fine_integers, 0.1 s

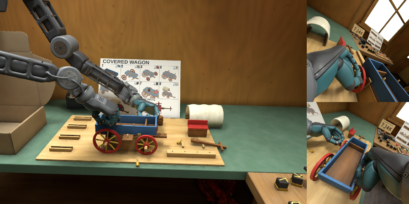R 553 174 932, -9 15 -98, 85 53 0, 0, tips 16 41 105, 19 50 107, 7 45 63, -10 43 56. L 612 345 899, 50 -79 -36, -85 -53 -3, 0, tips 17 -36 107, 19 -52 108, 6 -44 74, -10 -40 66. Base. Camera 1055 -336 1308, -49 79 -37, 84 54 3
55317,17439,93164,-14472,-26073,-1337,0,1565,4070,10508,1937,4988,10725,663,4546,6268,-1022,4314,5609,61223,34520,89869,19390,-11078,13472,0,1748,-3592,10654,1907,-5191,10790,621,-4393,7394,-1014,-4029,6592,0,0,0

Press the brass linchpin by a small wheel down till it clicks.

55166,17448,92913,-14496,-26100,-1215,0,1872,4829,10150,2138,4293,10319,661,4551,6263,-1020,4271,5626,61177,34538,89855,19392,-11079,13470,0,1748,-4029,10654,1908,-5177,10807,560,-4397,7438,-1013,-4030,6509,-2,1,0
